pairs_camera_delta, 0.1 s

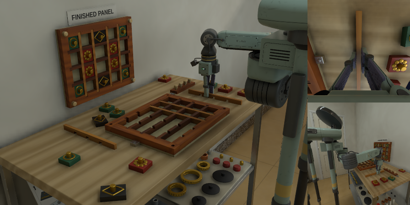R 242 -45 1483, 3 92 38, 61 -32 73, 11. Base. Camera 548, -3 -93 -38

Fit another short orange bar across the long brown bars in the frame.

position x=+0 y=-6 z=-3 grip=-11 | base forward=+0 left=+0 turn_left=+0.0
